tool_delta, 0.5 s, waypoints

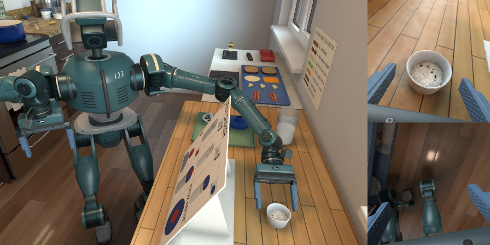R -399 488 655, 0 100 0, -93 0 -36, 110. L 273 608 542, -7 50 -86, -100 0 8, 92. Base. Camera 643, 0 52 86, 100 -1 0

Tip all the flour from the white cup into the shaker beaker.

R500500500 L498500525500500500500 B500500500
